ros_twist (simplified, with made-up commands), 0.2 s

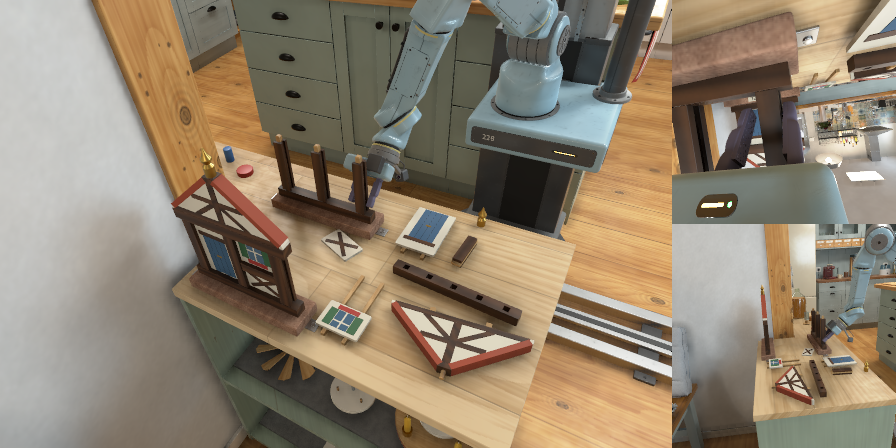R 555 -189 74, 74 0 -68, 0 100 -1, 33. Base. Camera 1226 211 716, -60 -44 -67, -52 85 -9

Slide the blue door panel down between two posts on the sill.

twist: {linear: {x: -0.035, y: 0.007, z: 0.035}, angular: {x: 0.00, y: 0.00, z: 0.00}}
gripper: {position: 0.033}
cmd_vel: {linear: {x: 0.000, y: 0.000}, angular: {z: 0.00}}
